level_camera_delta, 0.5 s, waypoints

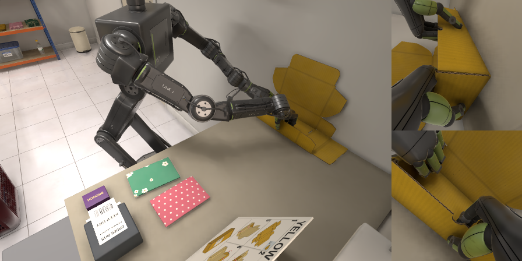R 391 628 721, 8 99 6, 73 -10 68, 0, tips 16 36 124, 20 49 125, 5 48 123, -12 46 121, -28 49 109. L 365 632 883, 59 76 29, -60 16 79, 6, tips 16 -40 123, 21 -60 123, 4 -63 124, -13 -65 121, -28 -67 110. Base. Camera 1460, 0 67 74, 100 0 0

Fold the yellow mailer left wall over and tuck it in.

R499503505500500501500t506522491i500491496m500498499r501496498l500501500 L501516502500500500494t501486495i500501500m501500500r500502499l500502499 B500500500
